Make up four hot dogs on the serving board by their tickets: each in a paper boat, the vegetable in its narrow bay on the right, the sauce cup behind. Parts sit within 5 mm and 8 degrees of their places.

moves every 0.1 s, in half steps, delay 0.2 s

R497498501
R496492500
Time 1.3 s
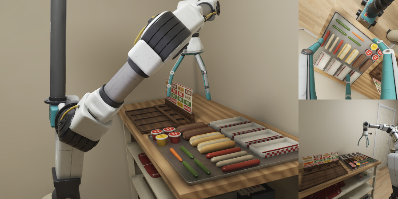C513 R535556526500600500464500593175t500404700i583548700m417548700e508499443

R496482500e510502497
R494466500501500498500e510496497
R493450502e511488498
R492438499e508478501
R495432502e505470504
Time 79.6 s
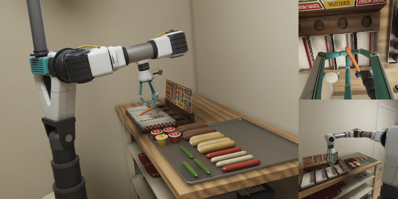C513 R492596652513599503463508408013t500489698i515509700m491503699e519512570

R472496641506546496500
R473498639506542496500
R474500636506536496500
R475508621505526498500
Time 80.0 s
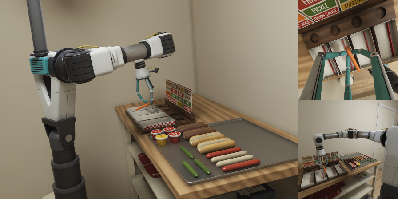C513 R488596675515599502441511420013t500489698i515509700m491503699e506513591

R478518603505518498500
R485526573i490492496m507500497
R492528544
R496522522
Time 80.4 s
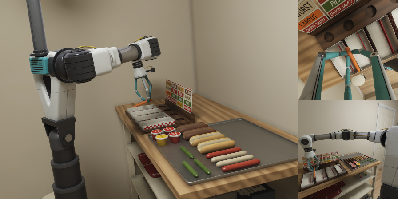C513 R485598693516599501431512429013t500489699i515509700m491503698e491517605

R496516509
R496508505
R497504501
Ri489493496m506500499
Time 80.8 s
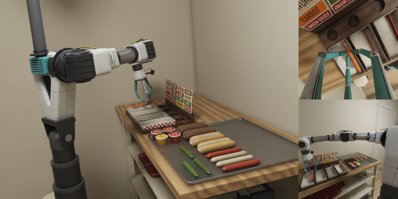C513 R484602696517599502431513429013t500489699i516509700m492503698e489519607

hold
hold
hold
hold
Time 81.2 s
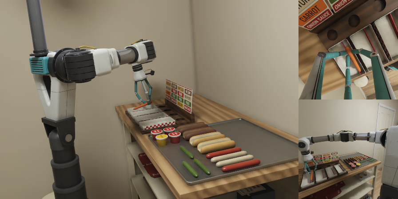C513 R484602696517599502431513429013t500489699i516509700m491503698e489519607

hold
hold
R496496499
hold
hold
R496498499
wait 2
R496512499498496499500
R496524499496494500500
R496532499
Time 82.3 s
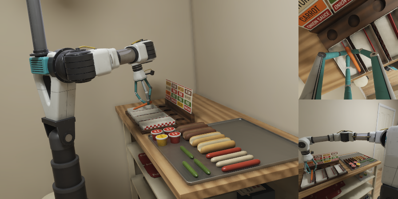C513 R484602696517599502431513429013t500489699i516509700m491503698e489519607

R496530500498496499500
R496520499
hold
hold
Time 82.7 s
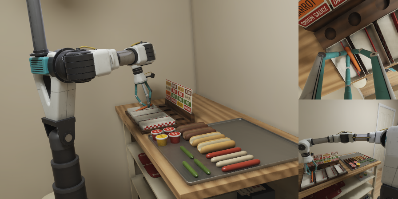C513 R484607696517599501433512427013t500489699i516509700m491503698e488522608

hold
Ri492495497m505500499
Rt500501499i497498499m502500499
Rt500499500i501500500m499500500
Rt500498500i501500500m499501500
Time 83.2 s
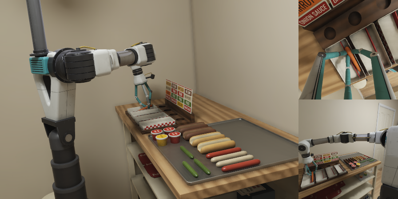C513 R484608696517598501433512427013t500489698i516509700m491503699e488522608

Rt500498500i501501500m498501500
Rt500497500i502501500m498502500
Rt500494500i504502499m494504500
Rt500492501i504503500m491506501
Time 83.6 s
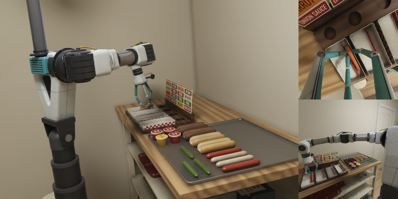C513 R484608696517599501433512427018t500486698i518510700m489504698e488522608

Rt500493501i502501500m493506501
Ri499500500m496504501
R497496501
R498480499
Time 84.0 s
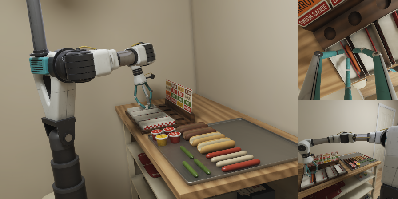C513 R484608696517599501433512427033t500478699i522512700m481510699e488522608

R498462495
R502450471
R511450442500498500500
R521462405499492502500
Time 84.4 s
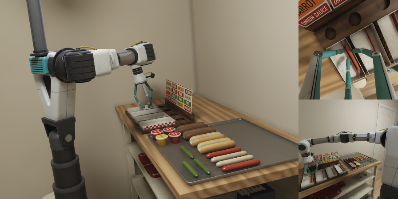C513 R484604696517599501433513427033t500477699i520512700m480511700e489520607

R528474382499488502500
R530488366497480503500
R532494360497474503500e594482384
R533500358495468502500e585482378
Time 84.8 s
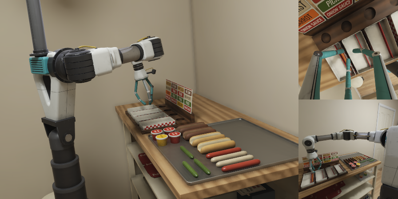C513 R488599681517599502437513424033t500477699i520512700m480511700e504515592

R531500358495464502500e576486375
R530500359494462504500
R530500359494462504500
R530502359494462504500
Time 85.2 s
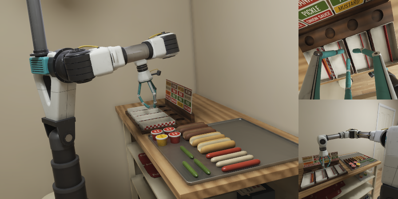C513 R493599658515599504451511413033t500477699i520512700m480511700e518512572

R533502358494462504500
R532498360495462502500
R532498360495462502500
R532498360495462502500
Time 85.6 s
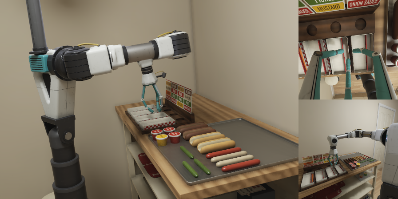C513 R499599635512599504471508405033t500477699i520512700m480511700e526512549

R532500360494460504500
R532500360494460504500
R532500360494462504500
R532500360495462502500
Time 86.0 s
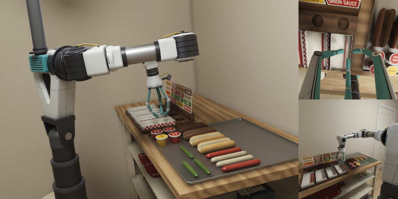C513 R504599613510599505492506400033t500477699i520512700m480511700e528514524

R532500360495462502500
R530500359495462502500
R530500359495462502500
R532500360495460502500
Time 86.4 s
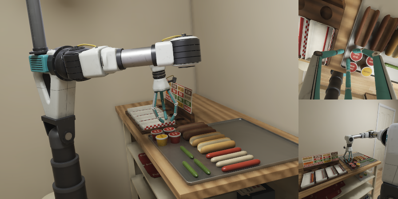C513 R510600590507600505513504401033t500477699i520512700m480511700e522516498

R532500360494460504500e419528354
R531500362494460504500e408530360
R531500362494462504500e402532371
R531498362495462502500e394528380
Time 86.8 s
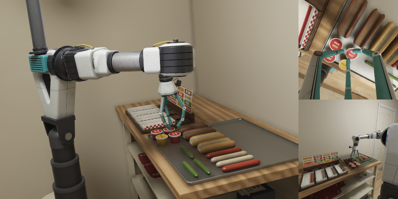C513 R515600567504600503535502406033t500477699i520512700m480511700e510520474

R532498360495462502500e391530392
R531498362497462503500
R531500362497462503500
R531502362497466503500
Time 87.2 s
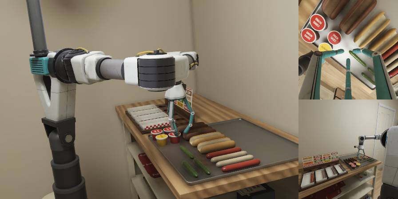C513 R521600544502600502554501416033t500477699i520512700m480511700e493524455

R530502364496472500500e401518439
R528504376496480500500e415518453
R524508392e425516461
R516514418498492499500e445512475
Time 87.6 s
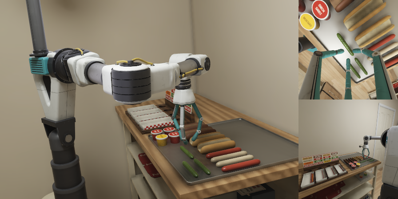C513 R526601522500600501568501427033t500477699i520512700m480511700e477527445

R510518446498496499500
R505516470
R503510486
R500504494
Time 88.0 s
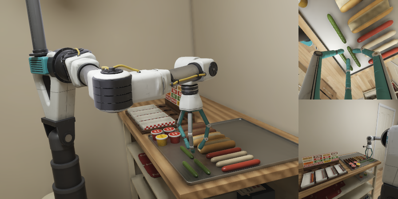C513 R529604509500600500571500430033t500477699i520512700m480511700e470529441

R499502497
hold
hold
hold
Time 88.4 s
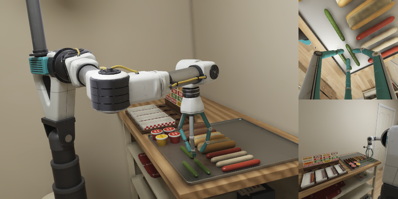C513 R529605507500600500571500430033t500477699i520512700m480511700e469529441

hold
hold
hold
R499496504
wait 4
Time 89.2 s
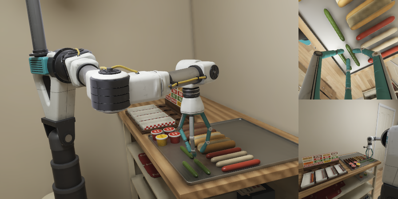C513 R530605507500600500571500430033t500477699i520512700m480511700e470529441

R500514500
R503528499
R501542496
R501546496
R499542497e500506500
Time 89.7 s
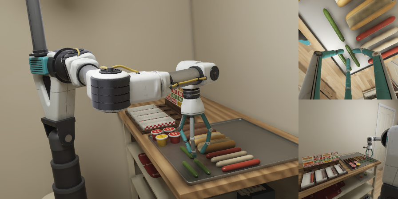C513 R530608507500600500571500430033t500477699i520512700m480511700e470528441

R497534501
R497520501
hold
hold
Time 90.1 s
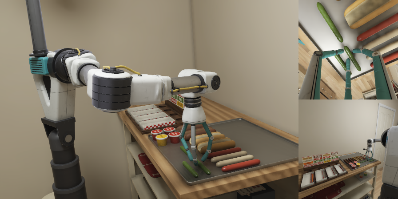C513 R530615507500600500571500430033t500477699i520512700m480511700e471529442

hold
Rt500503500i497498500m503498500
Rt500508500i495497500m505497500
Rt500506500i495497500
Rt500505500i495497500m505497500
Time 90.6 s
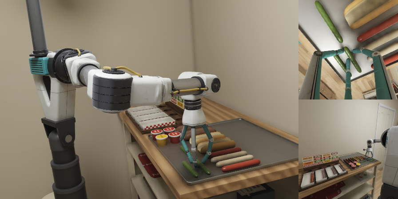C513 R530615507500600500571500430030t500479699i519511700m482510700e471529442

Rt500501500i498499499m502499500
Rt500505498i493496497m506497497
Rt500507498i490494496m508496497
R499488502t500506498
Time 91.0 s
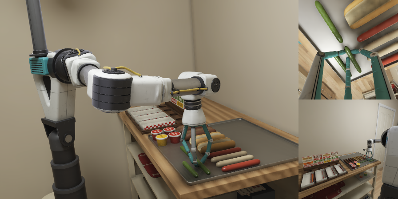C513 R530615507500600500571500430020t500485699i516509700m486507699e471529442

R499476502i490493496m506499498
R497458501m505500499
R497446501t500504499i491493497
R497440501m506501499e494504498
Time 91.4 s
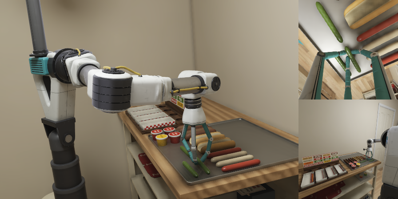C513 R530613507500600500571500430016t500487698i515509699m488505698e470529441

R497440501
R497456501
hold
hold
